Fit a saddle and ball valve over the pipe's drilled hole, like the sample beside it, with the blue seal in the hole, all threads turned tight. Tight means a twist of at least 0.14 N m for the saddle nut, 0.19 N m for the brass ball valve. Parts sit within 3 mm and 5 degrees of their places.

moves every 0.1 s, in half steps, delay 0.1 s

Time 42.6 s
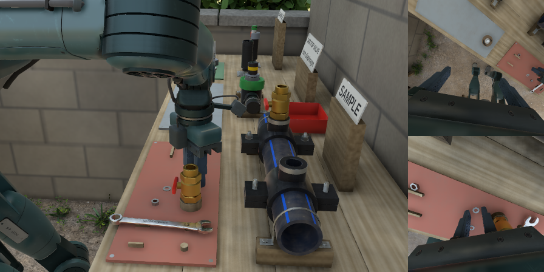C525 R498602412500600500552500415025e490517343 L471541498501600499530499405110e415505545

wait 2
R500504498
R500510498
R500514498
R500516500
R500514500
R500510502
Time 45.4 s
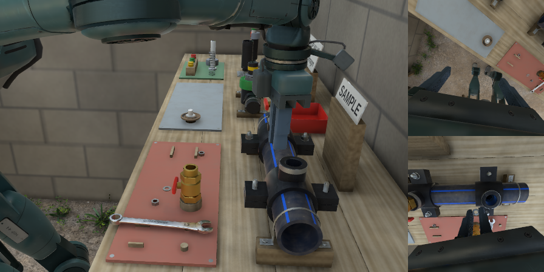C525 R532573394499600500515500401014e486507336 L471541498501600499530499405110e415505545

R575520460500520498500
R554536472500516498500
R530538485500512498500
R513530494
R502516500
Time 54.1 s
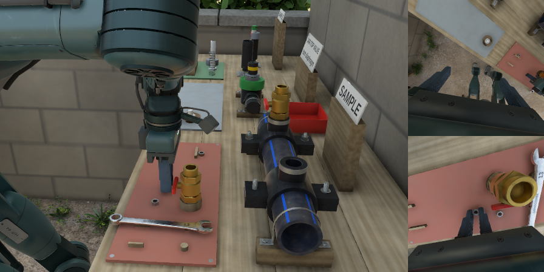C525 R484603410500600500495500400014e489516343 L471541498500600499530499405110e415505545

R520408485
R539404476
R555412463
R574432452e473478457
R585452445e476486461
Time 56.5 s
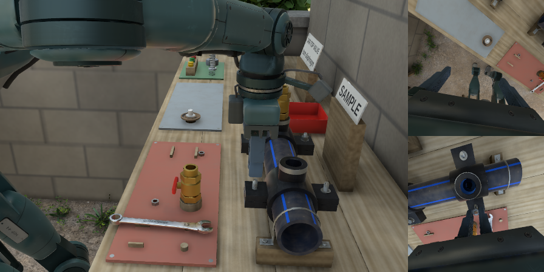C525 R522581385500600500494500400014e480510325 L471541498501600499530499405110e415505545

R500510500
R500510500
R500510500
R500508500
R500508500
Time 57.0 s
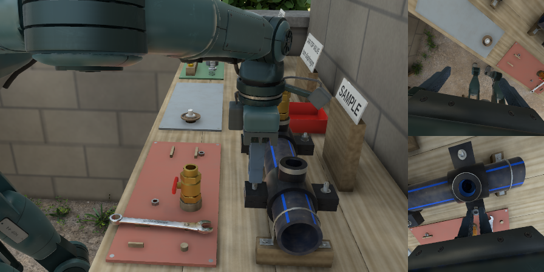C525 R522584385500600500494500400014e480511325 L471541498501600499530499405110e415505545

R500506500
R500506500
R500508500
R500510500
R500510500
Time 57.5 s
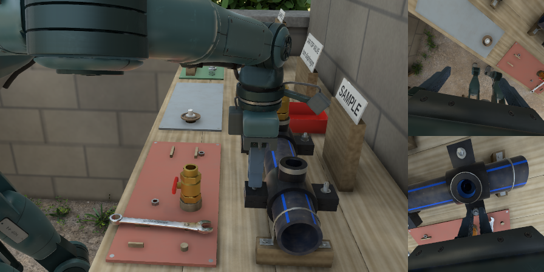C525 R522585385500600500494500400014e480512326 L471541498501600499530499405110e415505545

R500510500e503496506
R500512500
R500508502
R500508500
hold
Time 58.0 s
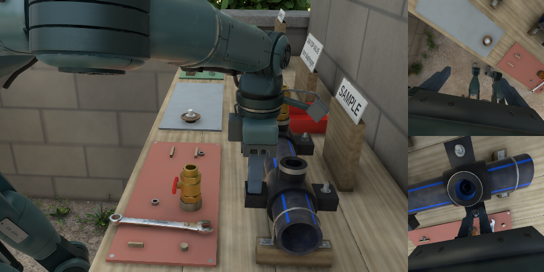C525 R522588385500600500494500400014e481512326 L471541498501600499530499405110e415505545

R500504500
hold
hold
R500500500
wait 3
R500500500500500500510
R500500500500500500507
hold
hold
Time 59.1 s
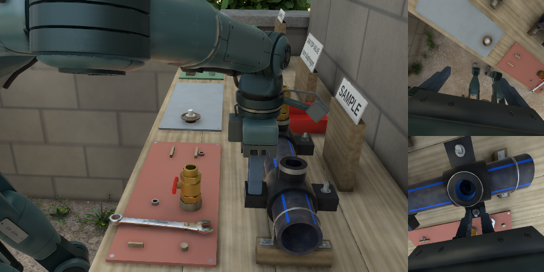C525 R522588385500600500494500400023e481512326 L471541498501600499530499405110e415505545

hold
hold
hold
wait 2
R500488500
R496474501
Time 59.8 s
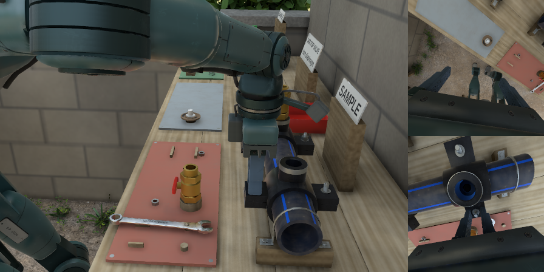C525 R522588385500600500494500400021e481512326 L471541498501600499530499405110e415505545

R475456508500504500500
R450450516500510500504
R426456521500516500500
R413470525500518502500
R405488528500520502500e491486491
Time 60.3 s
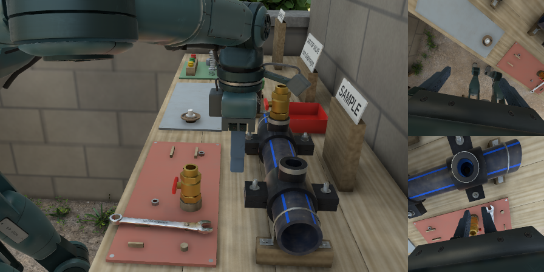C525 R515579388501600500489500401025e478508323 L471541498501600499530499405110e415505545

R403504529500520500500e496488499
R405526528500518500500e505500507
R415546525500516502500e512506512
R430568521500514502500
R448580516500512502500
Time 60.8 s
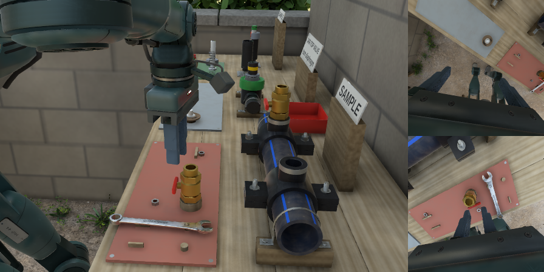C525 R490580395501600500473500404025e478507324 L471541498501600499530499405110e415505545

R465580511
R483572507502504500500
R492552501
R498532500
R500514500
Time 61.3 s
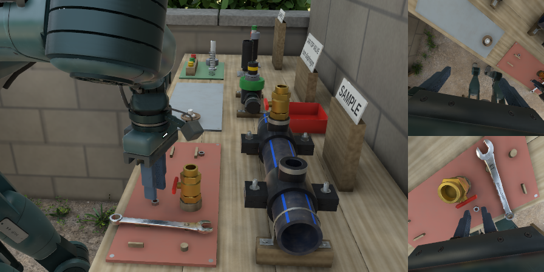C525 R480599398500600500465500406025e483515329 L471541498501600499530499405110e415505545

hold
hold
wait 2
R500504500
R500510500
R500514500498500500500
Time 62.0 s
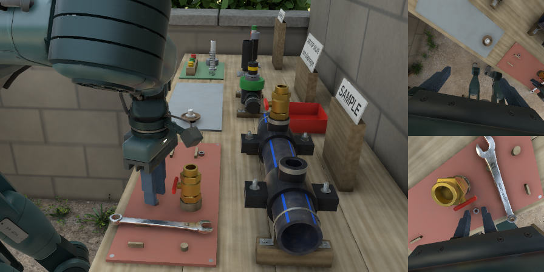C525 R480602398500600500465500406025e483516329 L471541498501600499530499405110e415505545

R500516500
R500514500
R498510500
hold
R500506500500500502475
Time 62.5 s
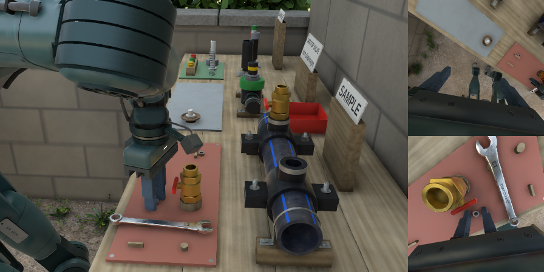C525 R480605398500600499465499406025e484517331 L471541498501600499530499405110e415505545

hold
hold
hold
hold
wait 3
R500488498e498488498
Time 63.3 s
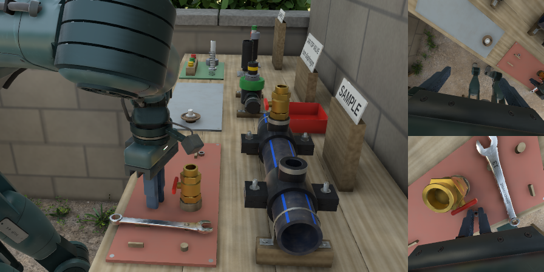C525 R480605398499600500465499406012e484517331 L471541498501600499530499405110e415505545

R500468498e495476493
R502434500
R510410499500498498500
R531404493500496500500
R557410489500494500500
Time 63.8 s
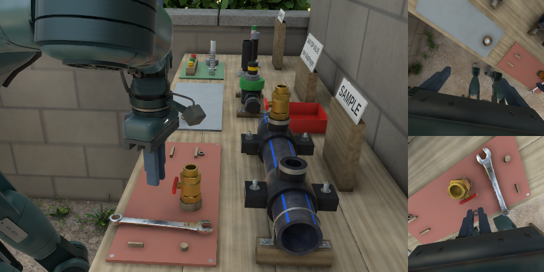C525 R481593398500600500466500406012e482511328 L471541498501600499530499405110e415504545

R580430484500490500500
R594450482500488500500
R604466478500488500500e499490504
R608474478498488500500
R610482479498486498500
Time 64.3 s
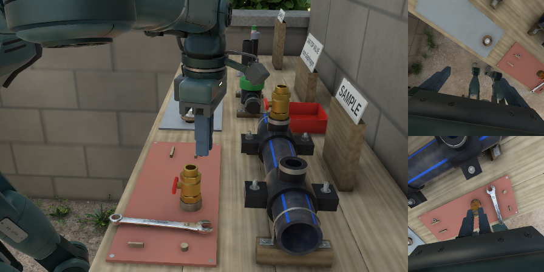C525 R505575393499600500475500403012e478506324 L471541498501600499530499405110e415505545

R610486479500486498500
R608490478500486498500
R610492477500486498500
R610498479500488498500
R606504480500488498500e528510554
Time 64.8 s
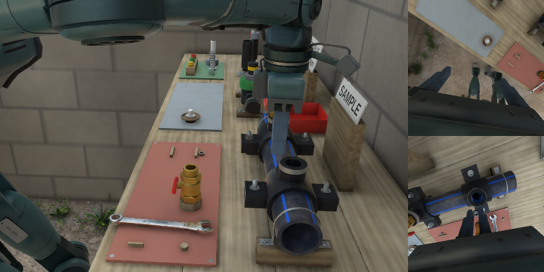C525 R534572387499600500487500401012e483507331 L471541498501600499530499405110e415505545

R590520482498488498500e527514557
R569532488498492498500
R539536492500496498500
R516530498
R502518500
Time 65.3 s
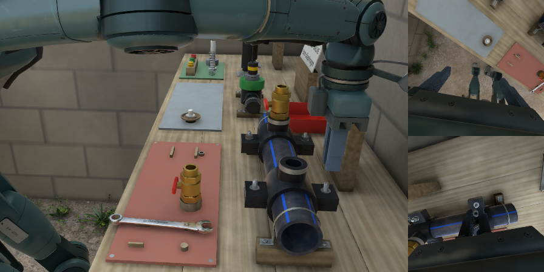C525 R552578383500600500494500400012e489511343 L471541498501600499530499405110e415505545

hold
hold
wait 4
R500502500
R498506500500498500500
R496510501
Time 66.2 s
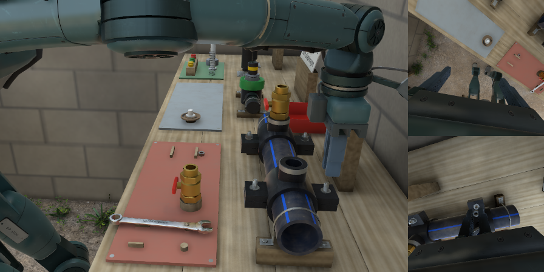C525 R552580384500600500494500400012e489512343 L471541498501600499530499405110e415505545

R498512500
R500512500
R500510500
R500510500
R500510500
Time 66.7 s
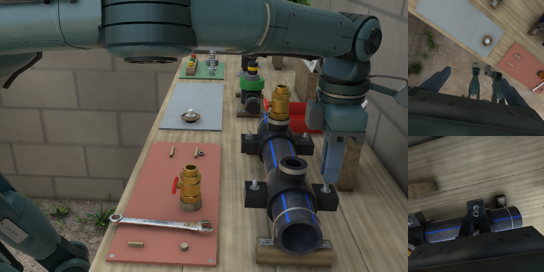C525 R551582384500600500495500400012e489514343 L471541498501600499530499405110e415505545

R500510500
R500508500
R500506500
R500506500
R500508500
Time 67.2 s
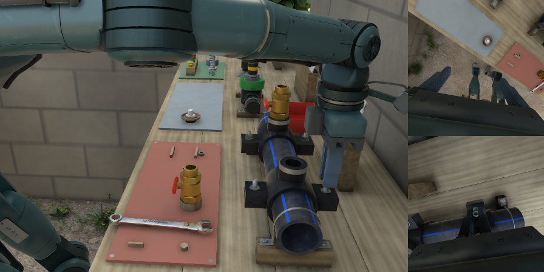C525 R551585384500600500495500400012e489515343 L471541498501600499530499405110e415505545

R500510500
R500508500
R500508500
R500508500
R500508500
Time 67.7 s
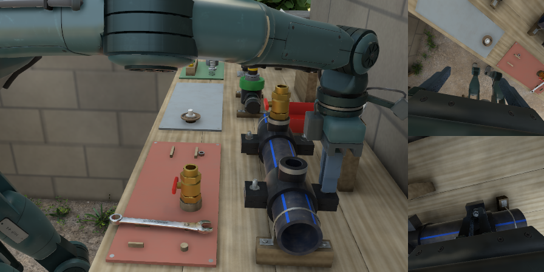C525 R551587384500600500495500400012e490516343 L471541498501600499530499405110e415505545

hold
hold
R500504500500548500500
R500504500500598502500
R500502500500618502500e501492506
R500502500502620500500
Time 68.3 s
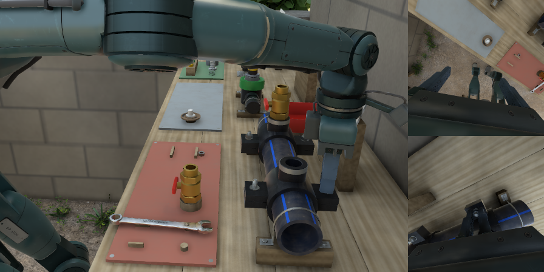C525 R551587384500600500473500404012e490516344 L471541498501600499530499405110e415505545

R500502500502620500500
R500502500502620500500
R500502500502620500500e500490502
R500502500502620500500
R500502500500620500500
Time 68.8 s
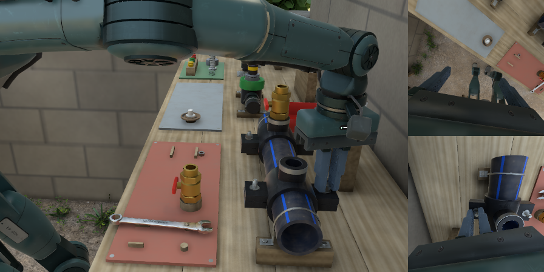C525 R551587383500600500400500491012e490514344 L471541498501600499530499405110e415505545

R500502500502620502500
R500502500502620500500
R500502500500620500500e499486506
R500502500500618500500
R500502500502618500500e500500498
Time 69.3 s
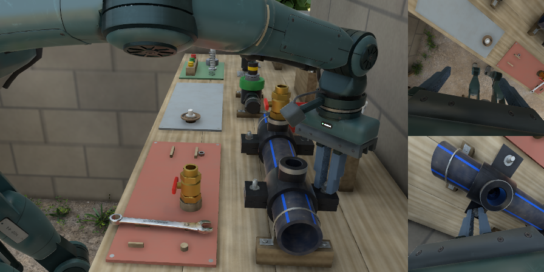C525 R551587383500600500446500584012e489511345 L471541498501600499530499405110e415505545

R500502500502620500500
R500502500502620500500
R500502500502620502500
R500502500502620502500e502506500
R500502500502620500500
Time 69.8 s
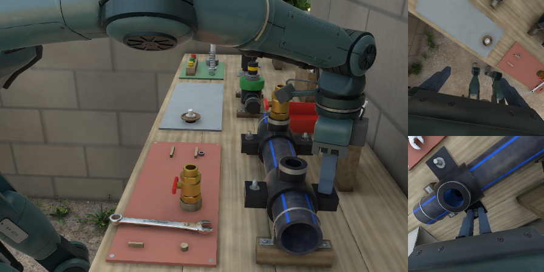C525 R551587384501600500549500587012e489510346 L471541498501600499530499405110e415505545

R500502500502620500500
R500502500502620502500e500504500
R500502500502620502500
R500502500502620500500
R500502500500612500500
